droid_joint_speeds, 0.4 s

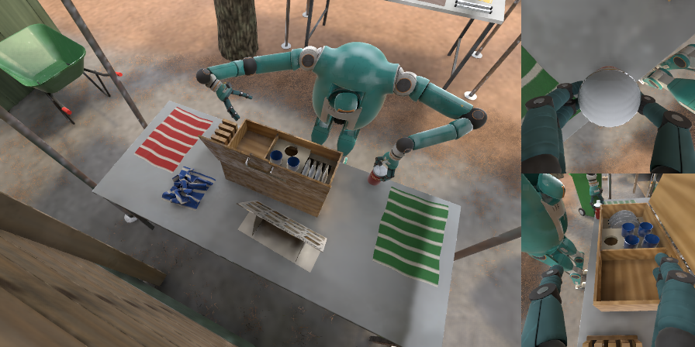R joints 34 74 8 66 128 -115 12, 392 -445 367, 1 85 -53, 100 0 1, 126, tips 0 -75 146, 12 74 147, -12 74 147. L joints 39 88 -51 133 -106 66 -79, 317 304 115, 10 -11 -99, -72 -70 0, 61, tips 0 41 145, 12 -38 146, -12 -36 146. Torso joints 484. Base. Camera 1209 67 1382, -43 -23 -87, -42 91 -3

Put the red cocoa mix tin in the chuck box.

[0.00, 0.00, 0.00, 0.00, 0.00, 0.00, 0.00, 0.00, 0.000, 0.000, 0.000, 0.000, 0.000, 0.000, 0.000, 0.000, 0.000, 0.30, 0.17, 0.25, 0.12, 0.49, 0.28, 0.03, 0.63, 0.000, 0.000, 0.000, 0.000, 0.000, 0.000, 0.000, 0.000, 0.000, 0.000, 0.000, 0.000, 0.000]
